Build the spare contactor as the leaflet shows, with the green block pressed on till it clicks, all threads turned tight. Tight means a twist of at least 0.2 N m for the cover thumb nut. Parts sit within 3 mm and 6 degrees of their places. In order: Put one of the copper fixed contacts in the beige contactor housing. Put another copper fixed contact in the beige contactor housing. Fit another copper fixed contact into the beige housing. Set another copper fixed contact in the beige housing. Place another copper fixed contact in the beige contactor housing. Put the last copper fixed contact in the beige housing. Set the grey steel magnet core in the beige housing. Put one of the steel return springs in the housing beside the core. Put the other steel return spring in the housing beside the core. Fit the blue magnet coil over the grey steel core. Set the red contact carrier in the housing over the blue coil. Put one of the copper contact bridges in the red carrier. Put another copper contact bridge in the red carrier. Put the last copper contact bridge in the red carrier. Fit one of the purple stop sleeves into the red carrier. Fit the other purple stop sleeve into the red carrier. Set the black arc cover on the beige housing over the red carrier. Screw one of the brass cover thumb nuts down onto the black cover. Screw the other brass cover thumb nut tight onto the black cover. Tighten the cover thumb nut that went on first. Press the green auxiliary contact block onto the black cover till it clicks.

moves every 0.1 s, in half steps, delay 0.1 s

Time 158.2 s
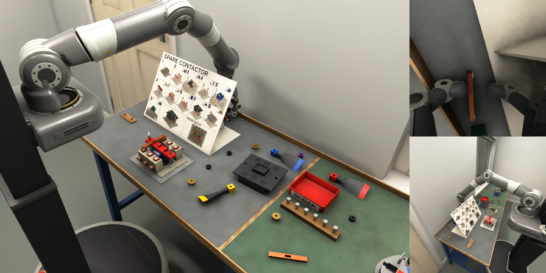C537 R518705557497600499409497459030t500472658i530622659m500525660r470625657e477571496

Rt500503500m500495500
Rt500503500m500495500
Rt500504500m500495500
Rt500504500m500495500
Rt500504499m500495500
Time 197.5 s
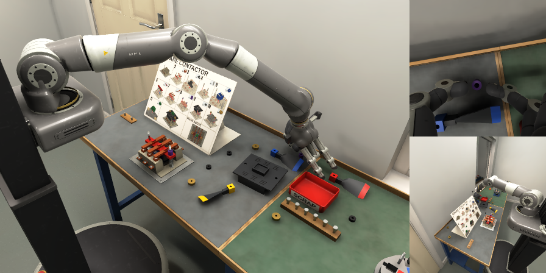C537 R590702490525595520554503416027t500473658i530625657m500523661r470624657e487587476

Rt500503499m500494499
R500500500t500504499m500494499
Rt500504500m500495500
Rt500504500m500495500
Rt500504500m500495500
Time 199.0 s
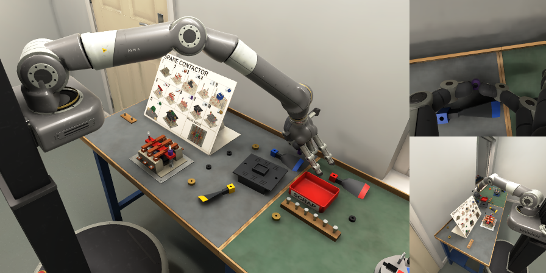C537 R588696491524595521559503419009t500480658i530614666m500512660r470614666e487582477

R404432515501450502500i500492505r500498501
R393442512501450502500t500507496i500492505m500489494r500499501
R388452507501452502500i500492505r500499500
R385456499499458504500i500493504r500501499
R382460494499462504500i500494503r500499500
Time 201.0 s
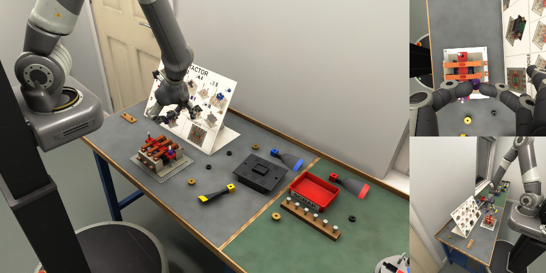C537 R462664496478595521574502567009t500480659i530594676m500512660r470596676e442508460

R424530518501462502500
R446532513501474502500
R471532508501486502500
R492530502500496500500t500506497m500490495r500498500
R500518500m500491495
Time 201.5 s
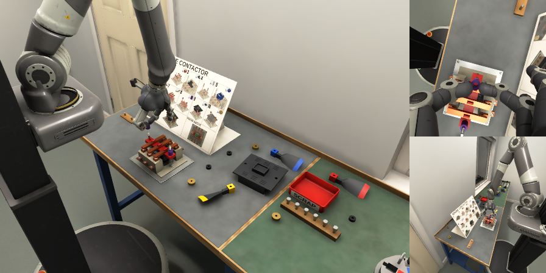C537 R446672500472595515554503584009t500480659i530594676m500512660r470596676e447512466

Rt500504498i500501500m500494497r500500499
Ri500504499r500504498
Ri500505498r500506498
Ri500505498r500506498
R502500499
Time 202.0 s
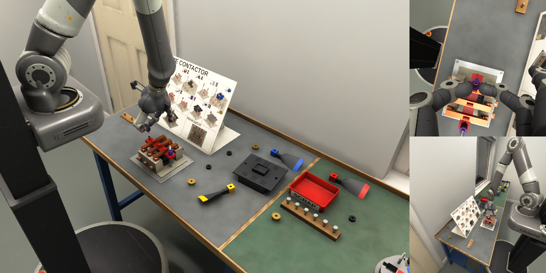C537 R446674500472595515554503584009t500480659i530598675m500512661r470599674e449513467

R502502499i500503498r500502499
R502506499
R500510500
R500512500
R500512500
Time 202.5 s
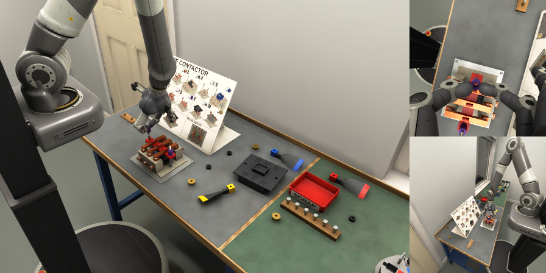C537 R446676500472595515554503584009t500480659i530602673m500512661r470602673e450514467

R500506500
hold
hold
R500518500
R500534500
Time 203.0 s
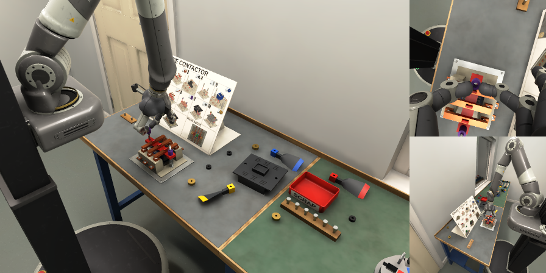C537 R446677500472595515554503584009t500480659i530602672m500512661r470602673e452516467

R500536500
R500528500
R500516500
hold
hold
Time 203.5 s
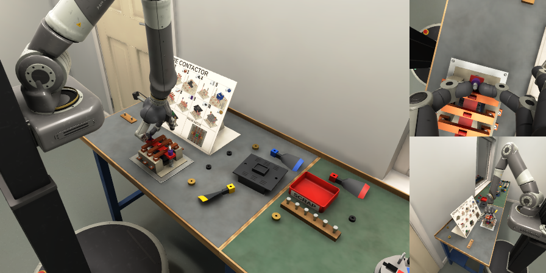C537 R446685500472595515554503584009t500480659i530602672m500512661r470602673e459522469

hold
R502502499t500502499m500497498
Rt500499500m500499500
R502502499t500498500m500502500
R500502500t500497500m500503500
Rt500494500i500505497m500509500r500505497
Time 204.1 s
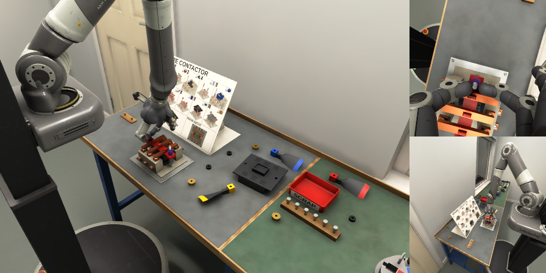C537 R446685500472595515554503584010t500479659i530602672m500512660r470602673e460523469

R500498500i500513492m500510500r500514491
R500482500t500498499i500514491r500516489
R500468500i500512492r500514490
R498466501i500510493r500510492
R498472501t500501500i500508494r500507495
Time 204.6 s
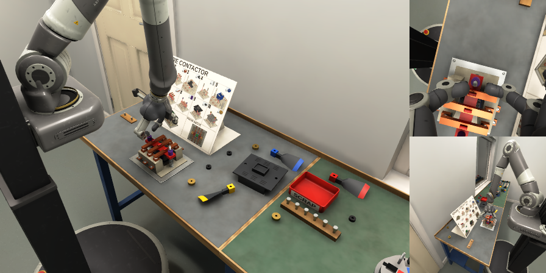C537 R446680500472595515554503584025t500474658i530619662m500523661r470620661e455518468

R500484500i500505496r500505496e482486509
Re493496510
Ri500502498
Ri500501499
hold
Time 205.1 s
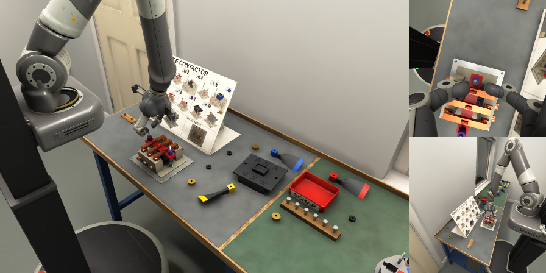C537 R446678500472595515554503584024t500475658i530624657m500523661r470625657e452516469

Rt500492508m500508507
Rt500474518m500528517
Rt500449520m500546519
Rt500447511m500552510
Rt500457501
Rt500476496m500523497
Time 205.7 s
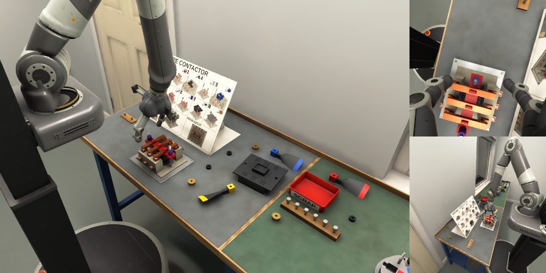C537 R446678500472595515554503584112t500432680i530624657m500568681r470625657e452516469

Rt500488497
hold
R502496499498502501500t500502499m500496499
R515482494498514499500t500502501i500499501m500496502r500499501
R534466486496530495500t500505502i500495504m500491503r500495504
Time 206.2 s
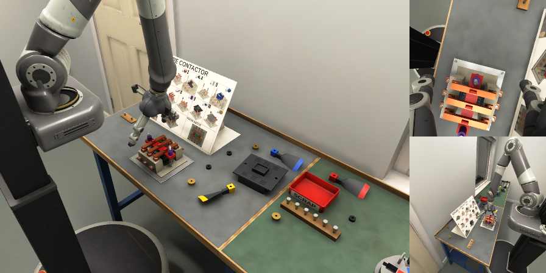C537 R447677499472595515556504583152t500410676i530624657m500587678r470625657e450515468

R558466477494552493500t500501500i500500499m500499500r500499500
R577474470491570492500t500504501i500499501m500494501r500499501
R586486467489578491500t500507502i500495504m500490502r500494505
R588494467487580491500t500499498i500502499m500503498r500502498
R589500468486580494500t500500499i500502499m500501500r500502499
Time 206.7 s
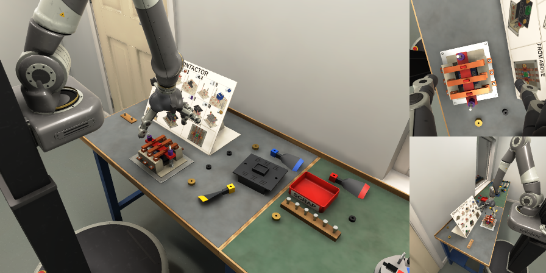C537 R464670493487597519590503544142t500414678i530622659m500580681r470622660e444509465

R589504468484580496500t500496498i500504496m500507497r500505496
R589506468483580499500m500504498
R587508471484580501500r500501499
R589508470484578502500
R591510468485578504500
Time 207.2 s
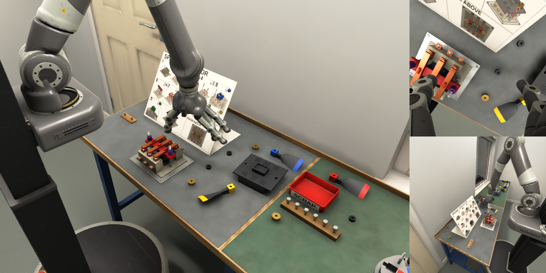C537 R488671484500600509594503467149t500413676i530624657m500585678r470624657e445513478

R593510467487580506500
R593512467488580508500
R596514466491578511500
R598514466491578513500
R600516463493580512500
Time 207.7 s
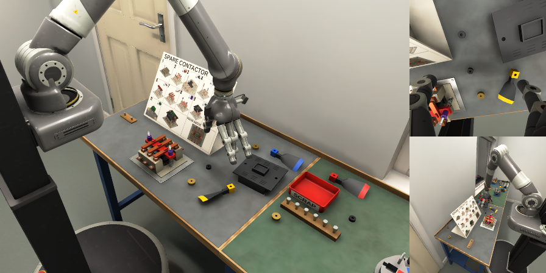C537 R514674475494600499544501410150t500412676i530624657m500585678r470625657e456531496

R595520462497580511500
R590526464499578513500
R582530468501578512500
R567534473505572511500
R552536479507562509500
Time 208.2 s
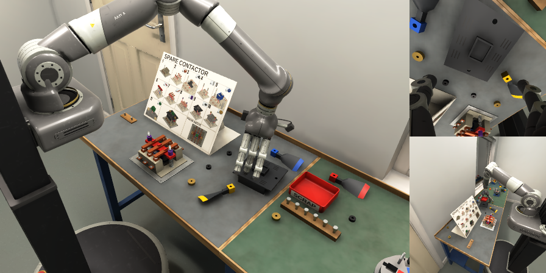C537 R541681465480598507462498407150t500412676i530624657m500585678r470625657e478563489

R534536486505540505500
R515534494502520501500
R504520499
hold
hold
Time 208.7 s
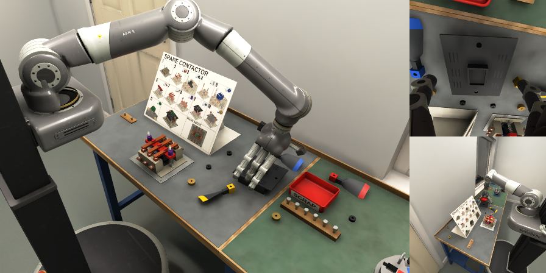C537 R547689463478596515439498421150t500412676i530624657m500585678r470625657e483572483

hold
R501516502t500505500m500495500
R500532500
R500536500499500498500t500505500m500495500
R500530500t500503500m500495500
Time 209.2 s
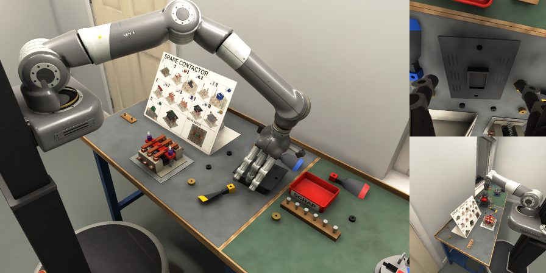C537 R547692462478597515439499421142t500416676i530624657m500581678r470625657e484575483

R498522501t500502500m500495500
R500514500t500502500m500495500
R502506499t500503500m500495500
Rt500503499m500495500
Rt500504499m500495500
